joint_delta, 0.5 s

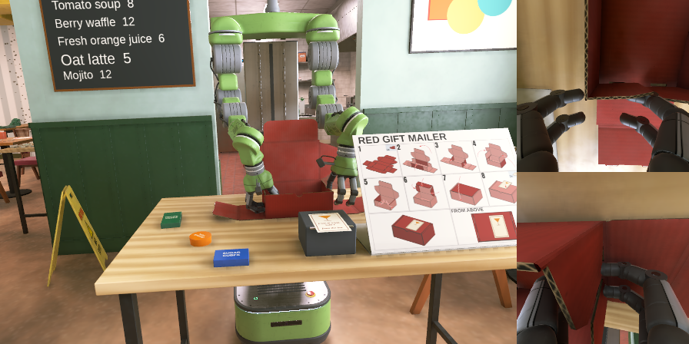R joints -7 -8 67 25 54 -120 140, 455 -93 5, -24 19 -95, -5 -98 -18, 0, tips 19 -9 129, 18 4 126, -18 7 129, -18 -8 131. L joints -3 -6 59 44 48 -118 44, 523 135 38, 0 -14 -99, -100 0 0, 52, tips 19 36 134, 18 -32 132, -18 -32 132, -18 32 131. Torso joints 723. Base. Camera 1500 -173 368, -97 6 -22, 7 100 -4

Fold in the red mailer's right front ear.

R504518477485508506492500t500513492i500483490m500480486r500521484 L482500498493541530505482t500489496i500511497m500511497r500489497 B500500500
